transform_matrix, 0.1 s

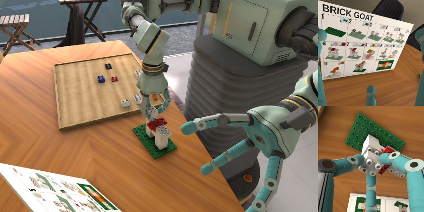R 472 49 871, 0 2 -100, -11 99 2, 30, tips 0 -20 145, 20 12 146, -21 13 146. L 539 399 1049, 92 -2 -39, 30 -57 76, 142, tips 0 82 147, 71 -41 147, -71 -41 147. Base. Camera 718 524 1345, -38 -66 -65, -88 47 4
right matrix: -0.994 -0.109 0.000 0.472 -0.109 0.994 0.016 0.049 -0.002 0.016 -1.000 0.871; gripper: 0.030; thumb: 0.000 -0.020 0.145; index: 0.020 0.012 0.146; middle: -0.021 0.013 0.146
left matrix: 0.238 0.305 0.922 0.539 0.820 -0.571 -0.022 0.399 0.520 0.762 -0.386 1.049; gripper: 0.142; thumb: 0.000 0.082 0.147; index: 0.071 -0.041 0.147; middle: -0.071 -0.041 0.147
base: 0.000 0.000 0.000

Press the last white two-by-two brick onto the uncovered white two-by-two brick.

right matrix: -0.994 -0.107 0.008 0.472 -0.107 0.994 0.014 0.051 -0.010 0.013 -1.000 0.866; gripper: 0.015; thumb: 0.000 -0.012 0.142; index: 0.001 0.005 0.138; middle: -0.001 0.006 0.137
left matrix: 0.238 0.305 0.922 0.539 0.820 -0.572 -0.022 0.399 0.520 0.762 -0.386 1.049
